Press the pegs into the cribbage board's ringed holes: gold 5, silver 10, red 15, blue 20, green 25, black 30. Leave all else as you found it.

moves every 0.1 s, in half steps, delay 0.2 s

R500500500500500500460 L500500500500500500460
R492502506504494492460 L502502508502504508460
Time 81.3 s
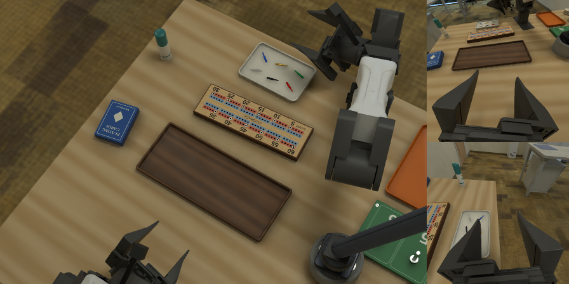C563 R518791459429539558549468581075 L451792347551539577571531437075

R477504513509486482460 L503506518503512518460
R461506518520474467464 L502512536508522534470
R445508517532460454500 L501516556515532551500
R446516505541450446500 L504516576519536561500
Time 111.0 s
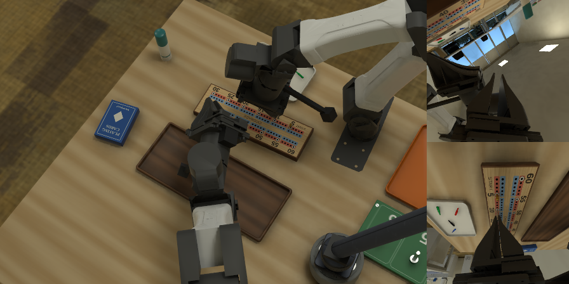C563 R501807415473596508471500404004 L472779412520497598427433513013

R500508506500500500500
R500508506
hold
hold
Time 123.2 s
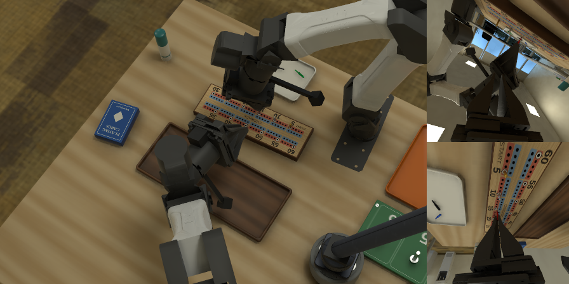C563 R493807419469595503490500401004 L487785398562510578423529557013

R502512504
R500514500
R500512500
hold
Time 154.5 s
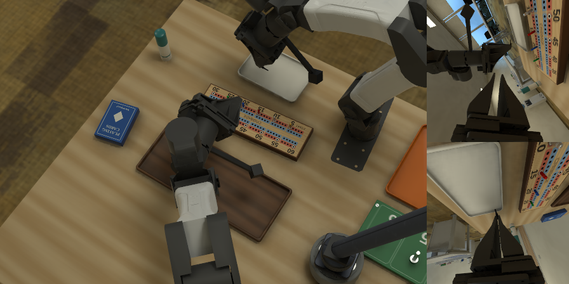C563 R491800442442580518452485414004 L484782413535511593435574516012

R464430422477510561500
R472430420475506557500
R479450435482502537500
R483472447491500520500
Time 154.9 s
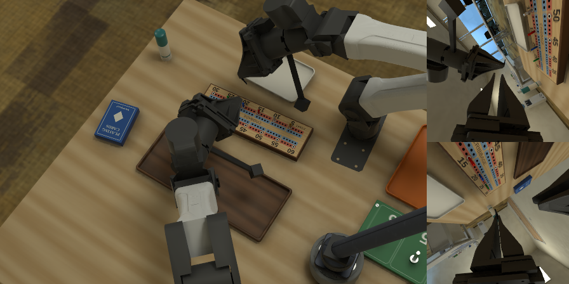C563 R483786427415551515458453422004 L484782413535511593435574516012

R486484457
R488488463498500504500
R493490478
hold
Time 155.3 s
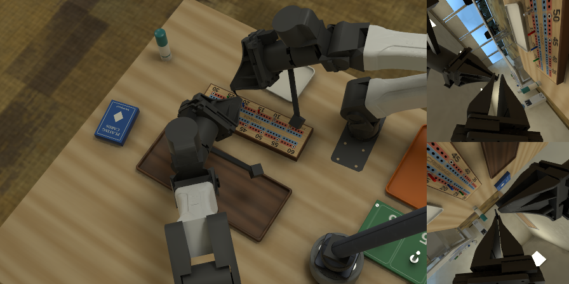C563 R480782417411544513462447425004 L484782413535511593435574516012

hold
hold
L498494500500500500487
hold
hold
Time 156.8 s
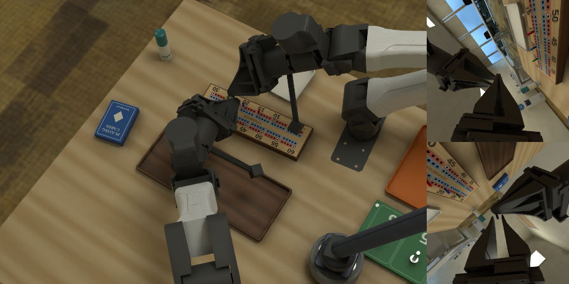C563 R480781416412545513462447424017 L484783413536512593434574516001

R500502500478470463500 L490508501524528541500
R500504500474466455500 L490512501526534545500
R500506500474464453500 L490510503526536547500
R500504500476466457500 L490506503526534545500
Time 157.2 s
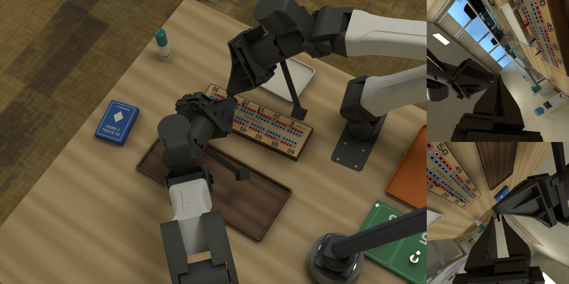C563 R480782416423563492464445425017 L482783413548509587423553536001

R502504498478472463500 L492504504524528539500
R500502498483480473500 L494504504517520527500
L496504504507510514500
hold
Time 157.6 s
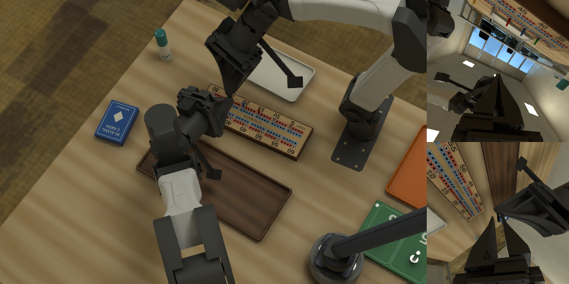C563 R480783416447578466464444426017 L481784413563511577423522560001

hold
hold
R500496504
hold
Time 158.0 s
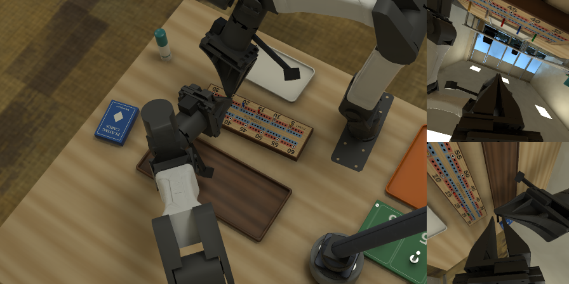C563 R480783416451579463464443426017 L481784414564512576423518562001

R500496502498498498500
hold
R500498500500500500500
R500498500
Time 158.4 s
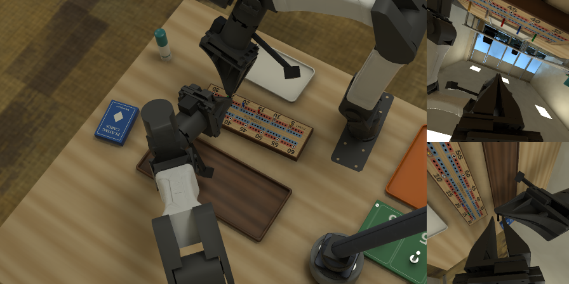C563 R480783416452579463464443426017 L481784414564512576423518562001

hold
R500500502500500500484 L498502500
hold
hold
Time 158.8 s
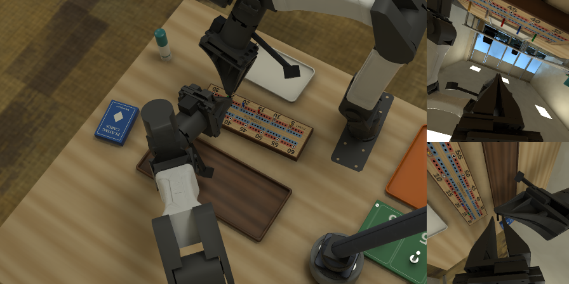C563 R480782416452579463464443426008 L481784414564512576423518562001

hold
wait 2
L498502500500500500512
hold
hold
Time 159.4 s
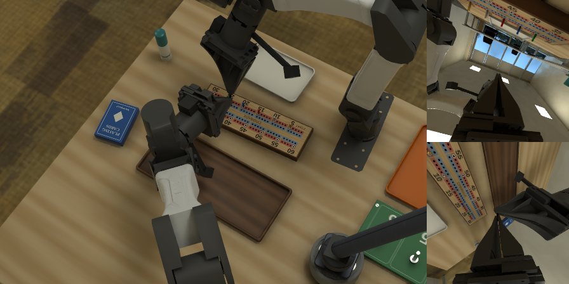C563 R480782416452579463464443426004 L481784414564512576423518562013

hold
R505498510
R515494527
R506510540514494495500
R481544547539486488500
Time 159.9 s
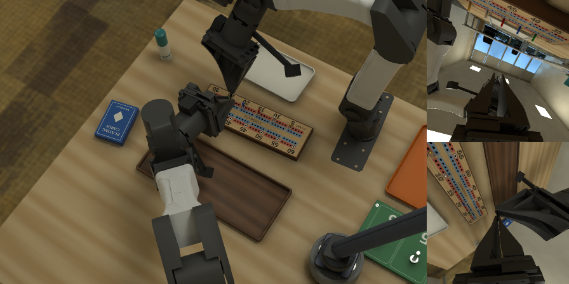C563 R481782419452579463464444426004 L481784414564512576423518562013

R457570550559480485500
R441578547567476486500
R442572541563478489500
R454566534548484493500
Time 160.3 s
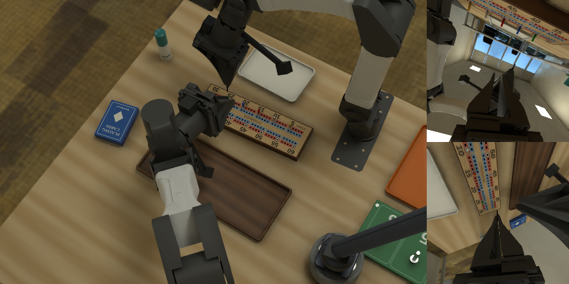C563 R475794428463592487471476407004 L481784414564512576423518562013

R473556525530490496500
R489550517514496497500
R499538512
hold
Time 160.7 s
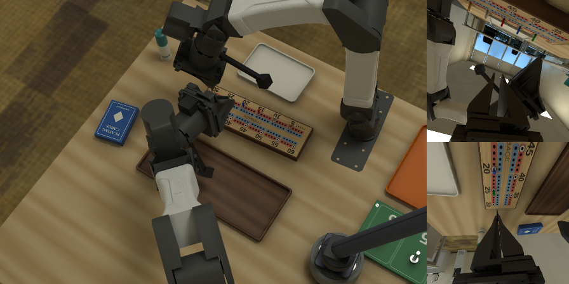C563 R468805434466594508477500403004 L481784414564512576423518562013

R502508502
hold
hold
R502504504
R502506506
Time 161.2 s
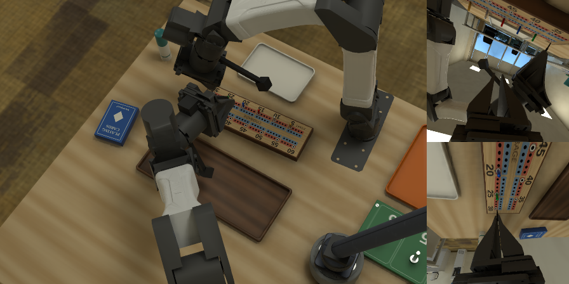C563 R468807434467594508477500403004 L481784414564512576423518562013

R502512504
R502516500
hold
hold
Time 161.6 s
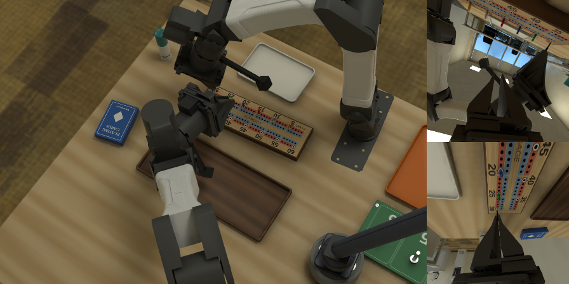C563 R469808435467594508477500403004 L481784414564512576423518562013

R502506502
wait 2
R502512500
R502520500
R502526502
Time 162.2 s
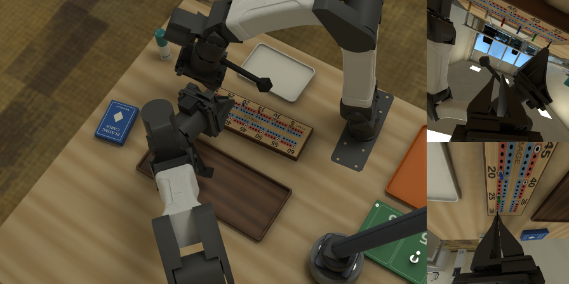C563 R469809435466594508477500403004 L481784414564512576423518562013

R500528502
hold
hold
R502518502498500498517
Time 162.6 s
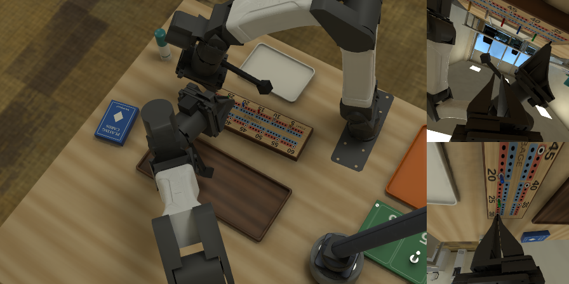C563 R469811435466594508477500403004 L481784414564512576423518562013

hold
R500520500
R500518500
R504508500
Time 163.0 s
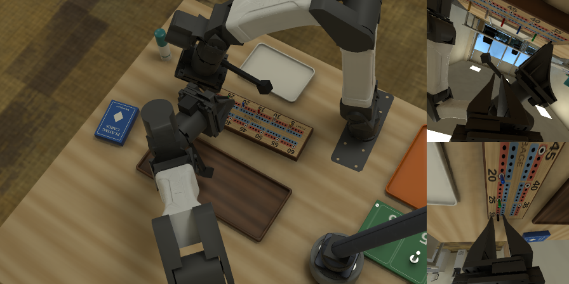C563 R468812435466594508478500403021 L481784414564512576423518562013

R504488498500500500500 L498500492
R506468500 L499498484
R508440498 L499494472
R510418495 L500488464
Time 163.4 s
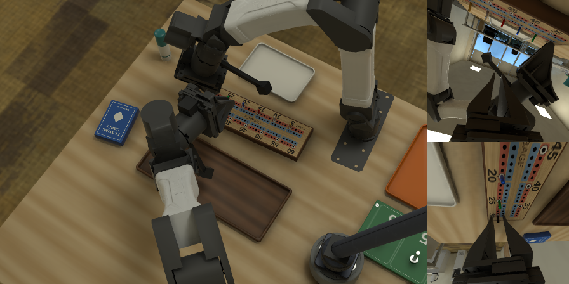C563 R469810435467594507477500403021 L480784412564512576423518562013

R522408495 L500484458
R534412492 L500486460
R535428490 L500490468
R528448491 L501494476
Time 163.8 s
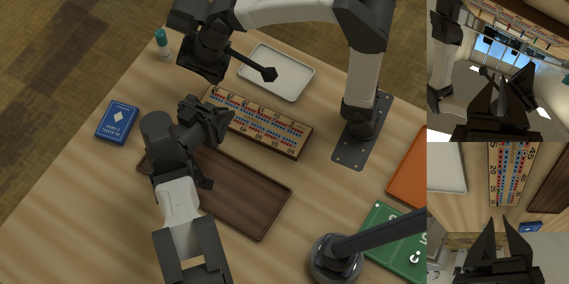C563 R473794433466594508477500403021 L481783405564512576423518562013

R516472495 L501494486
hold
hold
hold
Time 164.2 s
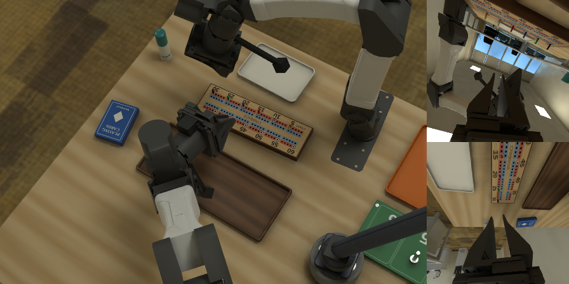C563 R477788432467594507477500403021 L481782402564512576423518562013

hold
hold
hold
hold
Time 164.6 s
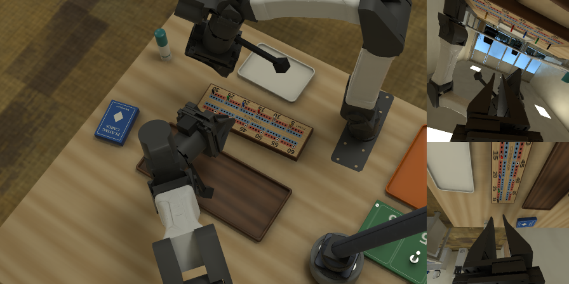C563 R477788432467594507477500403021 L481782402564512576423519562013

hold
hold
hold
